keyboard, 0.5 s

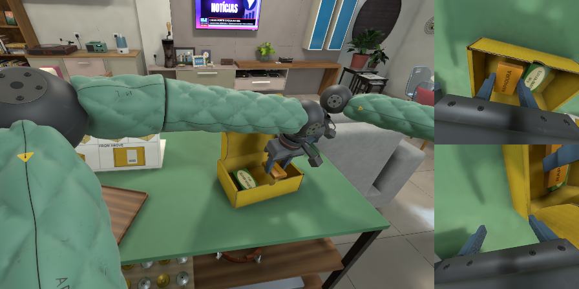R 290 418 609, -40 91 8, -88 -36 -32, 90. L 198 419 487, -9 97 23, -94 -1 -34, 45. Camera 498, 2 57 82, 100 -3 0

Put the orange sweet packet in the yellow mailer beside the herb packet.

L> a1 f49 w4 z14
